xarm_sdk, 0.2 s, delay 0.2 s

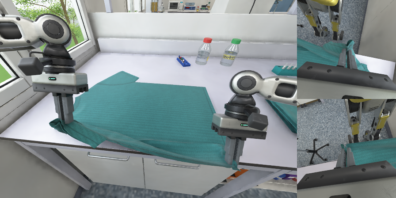R 280 -209 57, -56 1 -83, 1 100 1, 5. L 303 250 150, -47 0 -88, 0 100 0, 6. Base. Head 6 41. Camera 123 8 397, 75 7 -66, 10 -100 0
right.set_servo_cartesian([279.8, -209.3, 57.4, 179.6, -34.3, 179.7])
right.set_gripper_position(42)
left.set_servo_cartesian([303.2, 249.8, 150.4, -180.0, -28.0, 179.8])
left.set_gripper_position(48)
base.move(0.0, 0.0, 0.0)
head.move(5.7, 41.3)

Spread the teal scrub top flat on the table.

right.set_servo_cartesian([261.9, -208.9, 52.8, 180.3, -34.5, 179.6])
right.set_gripper_position(55)
left.set_servo_cartesian([264.0, 248.9, 153.7, -179.9, -28.5, 179.8])
left.set_gripper_position(58)
